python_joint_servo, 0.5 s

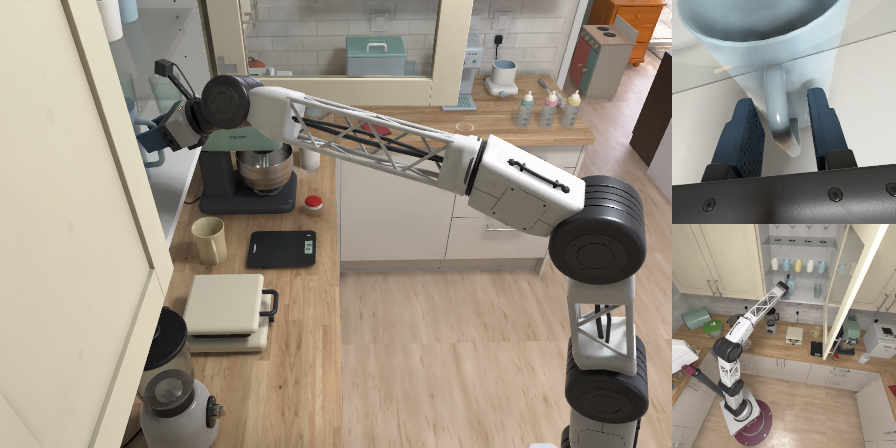R joints -23 14 -3 74 25 33 -28, 902 413 688, 72 55 -42, 61 -80 0, 36. Camera 54 793 1206, 53 -54 -65, -72 -69 -1
arm.servo_j([-0.394, 0.237, -0.050, 1.297, 0.435, 0.576, -0.485])
arm.gripper.move(0.036)

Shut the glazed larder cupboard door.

arm.servo_j([-0.375, 0.145, -0.035, 1.393, 0.476, 0.567, -0.532])
